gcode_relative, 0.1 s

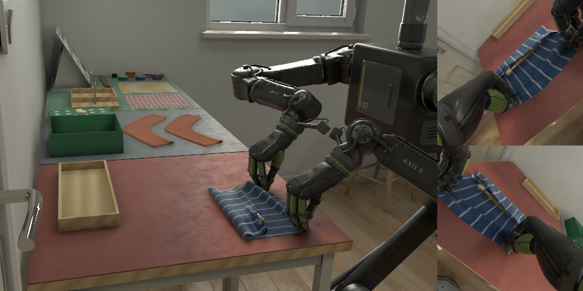R 406 26 15, 2 0 -100, 99 16 2, 0, tips 14 44 125, 22 50 125, 3 47 125, -12 47 122, -28 49 109. L 410 220 16, 2 -2 -100, -98 18 -2, 0, tips 15 -39 125, 21 -50 125, 5 -48 126, -12 -47 122, -28 -49 109. Base. Camera 874 1030 476, -31 -90 -31, -95 31 4

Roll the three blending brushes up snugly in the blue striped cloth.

T1 G91 G1 X-0.9 Y0.5 Z-0.1 A0.0 B0.0 C0.0 S0.5
T1 M100 (thumb) -0.9 -15.7 1.9
T1 M100 (index) 0.9 11.6 2.2
T1 M100 (middle) 0.0 10.1 1.0
T1 M100 (ring) 0.0 10.1 1.0
T1 M100 (little) 0.1 9.1 0.0
T2 G91 G1 X0.4 Y0.1 Z-0.2
